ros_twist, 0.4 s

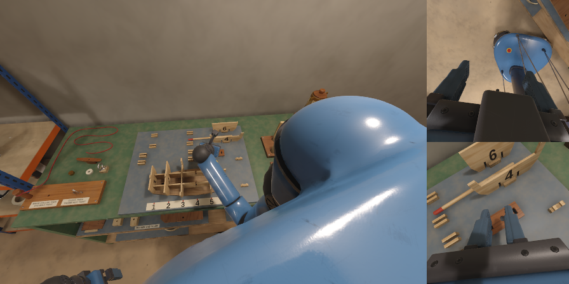R 485 -361 1001, 38 -59 -71, -83 -55 1, 25. L 271 281 985, 0 0 -100, 0 -100 0, 94. Base. Head -38 53. Camera 89 -46 1713, 47 -37 -80, -62 -79 0

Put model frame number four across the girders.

right_twist: {linear: {x: 0.034, y: -0.105, z: -0.028}, angular: {x: 0.01, y: 0.07, z: -0.69}}
right_gripper: {position: 0.025}
left_twist: {linear: {x: 0.000, y: 0.000, z: 0.000}, angular: {x: 0.00, y: 0.00, z: 0.00}}
left_gripper: {position: 0.094}
cmd_vel: {linear: {x: 0.000, y: 0.000}, angular: {z: 0.000}}
head: {pan: 0.00, tilt: 0.00}
